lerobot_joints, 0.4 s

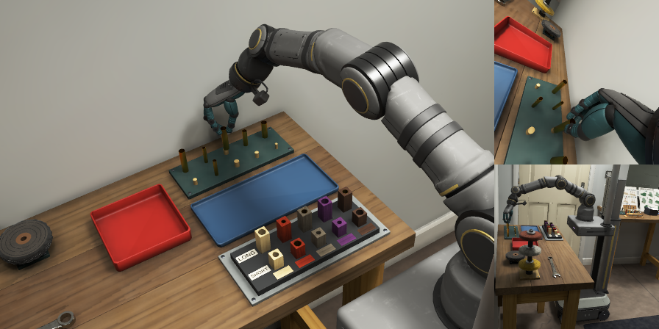R joints -8 57 -10 56 47 50 -72, 654 116 900, 0 0 -100, 64 77 0, 7, tips 12 28 105, 20 47 106, 6 48 106. Torso joints 539. Base. Camera -251 511 1673, 67 -33 -67, -50 -86 -8
{"j1.pos": -7.8, "j2.pos": 57.0, "j3.pos": -10.0, "j4.pos": 55.9, "j5.pos": 47.4, "j6.pos": 49.6, "j7.pos": -72.4, "grip.pos": 8, "thumb_x.pos": 12.4, "thumb_y.pos": 28.4, "thumb_z.pos": 104.9, "index_x.pos": 20.0, "index_y.pos": 46.9, "index_z.pos": 106.1, "middle_x.pos": 5.6, "middle_y.pos": 48.1, "middle_z.pos": 105.6, "t1.pos": 539.3, "forward.pos": 0.0, "left.pos": 0.0, "turn_left.pos": 0.0}

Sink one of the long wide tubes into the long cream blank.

{"j1.pos": -9.5, "j2.pos": 37.6, "j3.pos": -7.1, "j4.pos": 80.4, "j5.pos": 47.8, "j6.pos": 54.5, "j7.pos": -90.5, "grip.pos": 0, "thumb_x.pos": 12.8, "thumb_y.pos": 34.0, "thumb_z.pos": 103.1, "index_x.pos": 19.2, "index_y.pos": 43.2, "index_z.pos": 104.9, "middle_x.pos": 5.4, "middle_y.pos": 45.9, "middle_z.pos": 104.9, "t1.pos": 540.0, "forward.pos": -0.2, "left.pos": 0.0, "turn_left.pos": 0.0}
